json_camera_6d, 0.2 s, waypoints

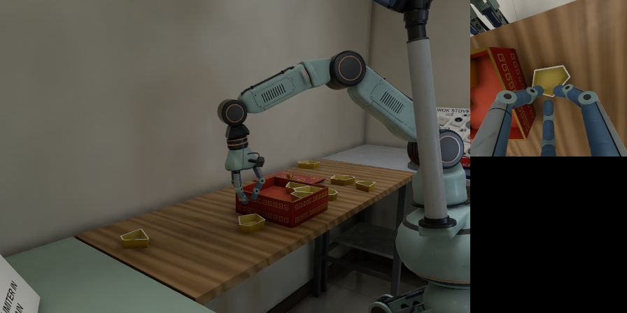R 36 118 1164, 18 96 22, -98 20 -7, 20, tips 0 -18 146, 15 9 147, -15 9 146. Base. Camera 447, 0 -98 -20
{"arm": {"position": [0.036, 0.118, 1.164], "rotation": [0.111, 0.199, -0.974, -0.978, 0.196, -0.072], "gripper": 0.020, "thumb": [0.000, -0.018, 0.146], "index": [0.015, 0.009, 0.147], "middle": [-0.015, 0.009, 0.146]}, "base": [0.000, 0.000, 0.000]}

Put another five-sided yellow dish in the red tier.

{"arm": {"position": [0.013, 0.140, 1.155], "rotation": [0.059, 0.198, -0.978, -0.984, 0.178, -0.023], "gripper": 0.021, "thumb": [0.000, -0.018, 0.146], "index": [0.016, 0.009, 0.147], "middle": [-0.016, 0.009, 0.147]}, "base": [0.000, 0.000, 0.000]}
